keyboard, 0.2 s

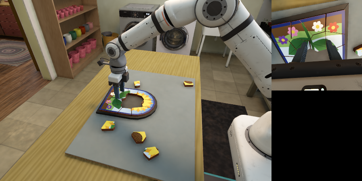R -80 487 634, 0 100 0, 33 0 94, 47. Camera 539, 0 60 80, 100 1 0

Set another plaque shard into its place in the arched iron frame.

> a4 r10 s25 e12 z6
